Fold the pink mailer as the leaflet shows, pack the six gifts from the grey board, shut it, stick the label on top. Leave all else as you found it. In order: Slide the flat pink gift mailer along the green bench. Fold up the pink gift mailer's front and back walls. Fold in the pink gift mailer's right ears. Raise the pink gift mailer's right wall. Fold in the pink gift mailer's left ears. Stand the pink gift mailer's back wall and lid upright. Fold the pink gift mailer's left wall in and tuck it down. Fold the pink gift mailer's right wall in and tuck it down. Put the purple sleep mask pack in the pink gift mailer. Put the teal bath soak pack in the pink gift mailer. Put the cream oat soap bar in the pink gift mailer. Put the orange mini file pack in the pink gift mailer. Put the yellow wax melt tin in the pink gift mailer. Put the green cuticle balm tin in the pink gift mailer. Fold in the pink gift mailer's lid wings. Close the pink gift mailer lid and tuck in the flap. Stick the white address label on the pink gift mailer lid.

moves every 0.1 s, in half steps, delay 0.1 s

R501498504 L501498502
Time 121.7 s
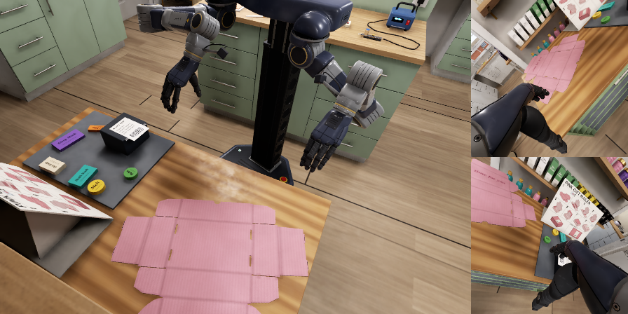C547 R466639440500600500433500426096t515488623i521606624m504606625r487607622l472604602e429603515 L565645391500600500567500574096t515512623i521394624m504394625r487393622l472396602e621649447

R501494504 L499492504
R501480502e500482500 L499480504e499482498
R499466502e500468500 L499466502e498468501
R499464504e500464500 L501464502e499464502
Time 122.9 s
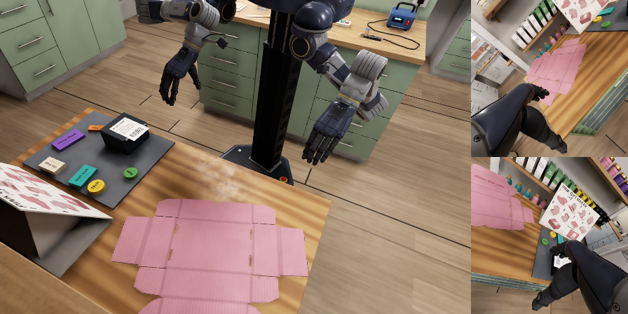C547 R466632440500600500433500426096t515488623i521606624m504606625r487607622l472604602e429595515 L565638391500600500567500574096t515512623i521394624m504394625r487393622l472396602e621641447

R501500502 B512516514
B520527524
B527536532
B532543538
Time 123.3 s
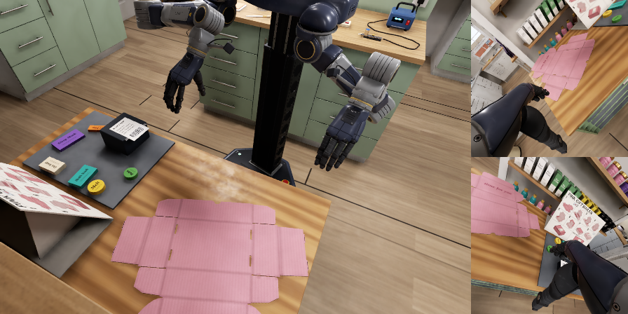C547 R472631426500600500437500422096t515488623i521606624m504606625r487607622l472604602e431596502 L575637383501600500563500578096t515512623i521394624m504394625r487393622l472396602e627641442

B535548541
B535550543
B534548542
B532544539
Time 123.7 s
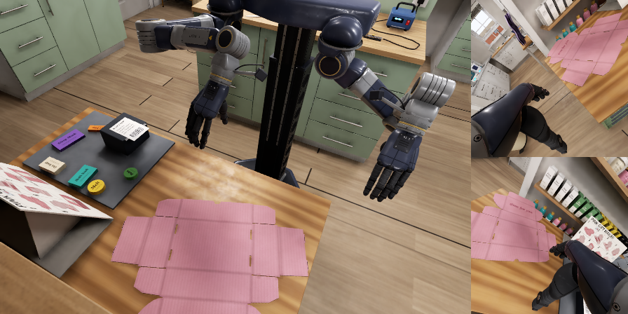C547 R494632391500600501447500415096t515488623i521606624m504606625r487607622l472604602e443596464 L601638361500600501553499585096t515512623i521394624m504394625r487393622l472396602e644641429

B528538534
B522529527
B514519517
B506509508
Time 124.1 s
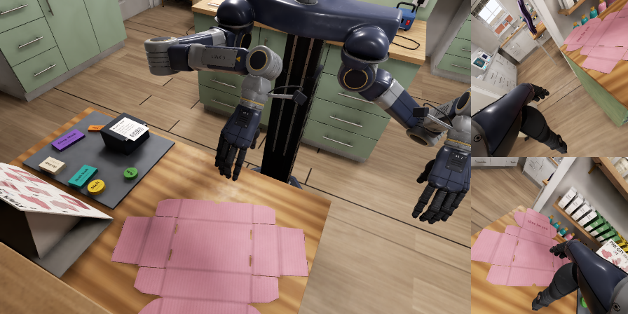C547 R513632368500600501456500410096t515488623i521606624m504606625r487607622l472604602e455595433 L622638349500600501544499590096t515512623i521394624m504394625r487393622l472396602e659641420

hold
hold
hold
hold
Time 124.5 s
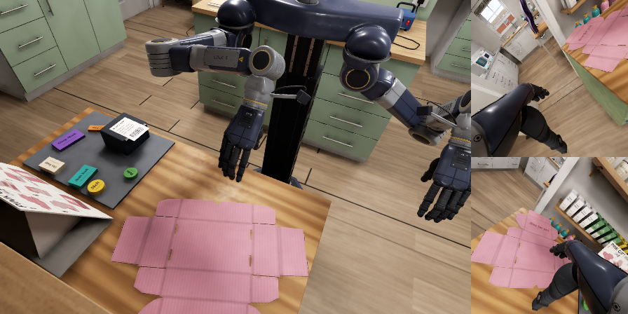C547 R513631369500600500457500410096t515488623i521606624m504606625r487607622l472604602e457595430 L623637350500600500544500590096t515512623i521394624m504394625r487393622l472396602e661641419

hold
hold
hold
hold
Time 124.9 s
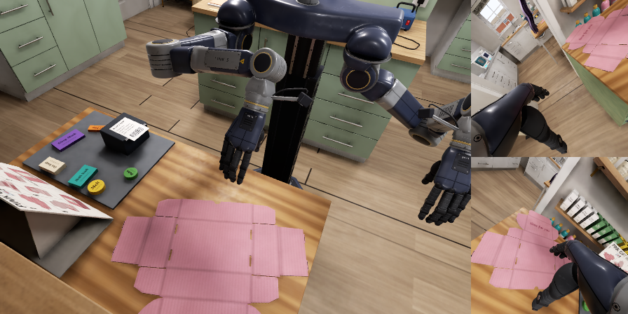C547 R514632368500600500457500410096t515488623i521606624m504606625r487607622l472604602e458596429 L623638349500600501544500590096t515512623i521394624m504394625r487393622l472396602e661641419

hold
E499500
E486505
E459514
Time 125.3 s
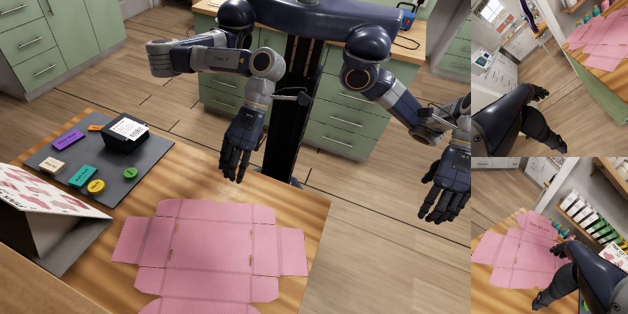C547 R514632368500600500457500410096t515488623i521606624m504606625r487607622l472604602e457596429 L623638349500600500544500590096t515512623i521394624m504394625r487393622l472396602e661641419

E428525
E407531
E407532
E428524
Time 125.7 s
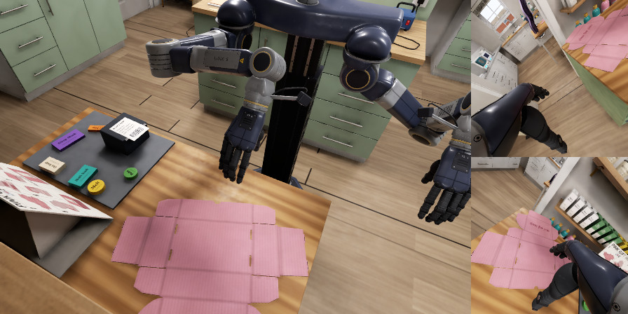C547 R514632368500600500457500410096t515488623i521606624m504606625r487607622l472604602e457596429 L623638349500600500544500590096t515512623i521394624m504394625r487393622l472396602e661641419

hold
hold
hold
hold
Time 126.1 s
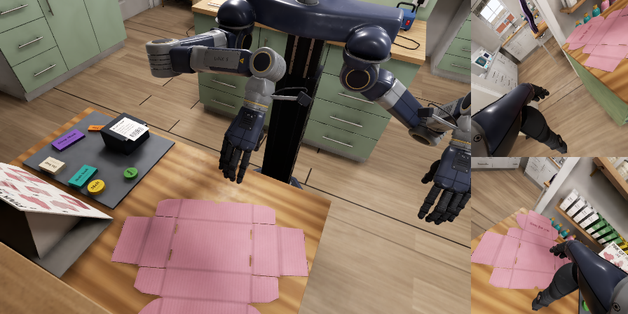C547 R514632368500600500457500410096t515488623i521606624m504606625r487607622l472604602e457596429 L623638349500600500544500590096t515512623i521394624m504394625r487393622l472396602e661641419

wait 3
Lt503498501i500498499
Lt530479502i501490496m500493499r500498499
Lt555449491i503474485m500482496r499488496l498497498
Lt554422471i505467477m500469489r497480491l494491493
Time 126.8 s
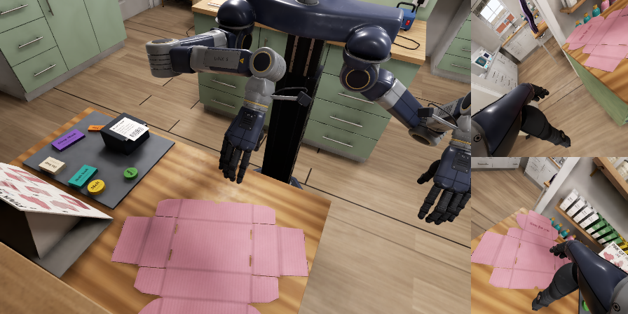C547 R514632368500600500457500410096t515488623i521606624m504606625r487607622l472604602e457596429 L623638349500600500544500590096t535501625i522389622m504389625r487392621l472395602e661641419

Lt519413454i505473478m500464480r496469480l490483485
Lt488434461i503483483m500477485r496476483l491484485
Li501493492m501489490r498487489l494490489
Lt489489494i500498498m501496496l497498497
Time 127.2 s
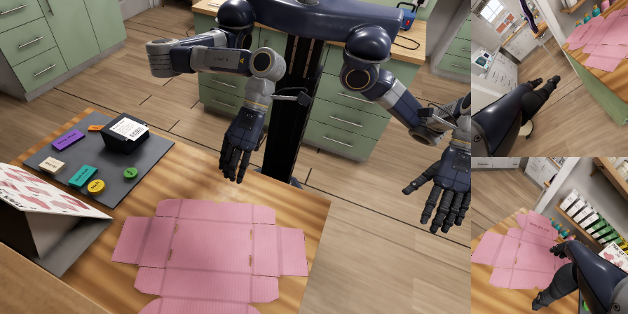C547 R514632368500600500457500410096t515488623i521606624m504606625r487607622l472604602e457596429 L623638349500600500544500590035t568405579i527358599m504352607r483358601l462381590e661641419

Lt494500504i501507507m500513510r500506505l498498498
Lt491509512i502517514m500570520r503549521l501519512
Lt484515515i503520516m501605487r506594501l510561511
Lt478517512i502522513m501586450r507592454l516580479
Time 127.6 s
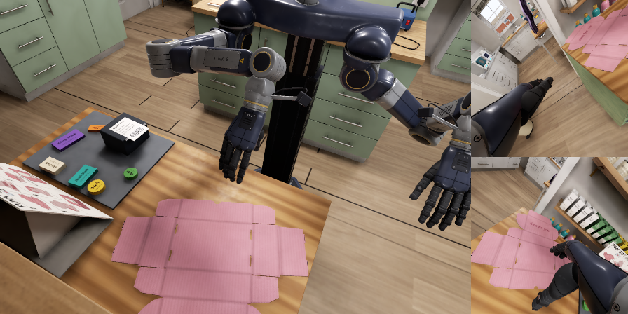C547 R514632368500600500457500410096t515488623i521606624m504606625r487607622l472604602e457596429 L623638349500600500544500590006t554405585i528370610m504398626r485390619l462393599e661641419

Lt482513508i501514507m501537442r504550439l513556453
Lt490507502i499509504m500505469l509520458
Lt497503499i499504502l503501483
Lt499502501m500500497r500499496l501499495
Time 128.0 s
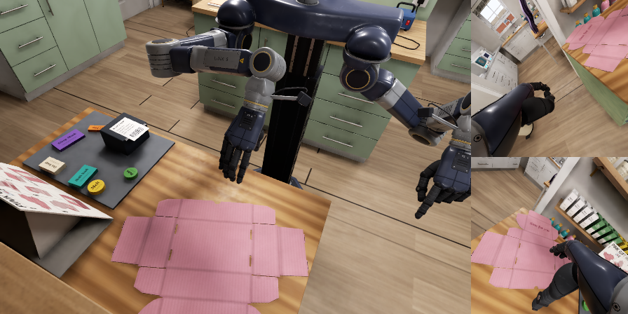C547 R514632368500600500457500410096t515488623i521606624m504606625r487607622l472604602e457596429 L623638349500600500543500590000t534420595i529388620m505460566r490463561l478464559e661641419

Rt504502501i500502499 Lt500502501l500498497
Rt531521502i501510496m500507499r500502499 Lt500502501
Rt555551491i503526485m500518496r499512496l498504498 Lt500501499l500500498
Rt553578471i505533477m500531489r497520491l494509493 Lt499500499l500500499
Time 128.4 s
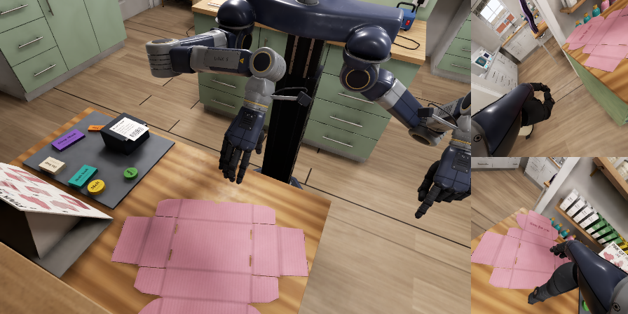C547 R514632368500600500457500410096t535499625i522611622m504611625r487608621l472605602e457596429 L623638349500600500544500590000t533422595i529390621m505460564r490462558l478462555e661641419

Rt518587455i505527478m500536480r496532480l490515487
Rt488566461i503517483m501523485r496524483l491515485
Ri501507492m501511491r498513488
Rt488511494i500502497m500505496r499501498l497503496
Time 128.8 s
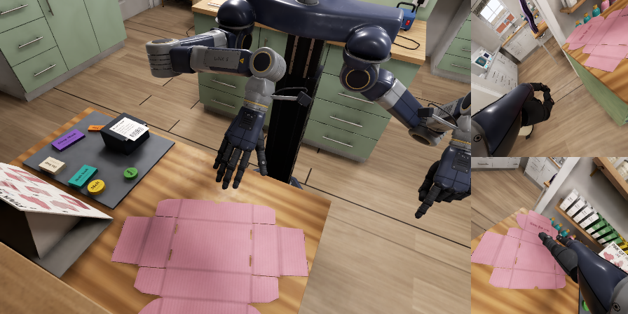C547 R514632368500600500457500410035t568595579i527642600m504648607r483641602l462618591e458596429 L623638349500600500544500590000t533422594i529390621m505460564r490462558l478462554e661641419

Rt494499504i501493507m500483513r500493506l499502498
Rt492491512i502485513m500426519r503450522l501481512
Rt485485515i503477516m501394483r506407500l510440510
Rt478483513i502482511m501418445r507409453l516421479
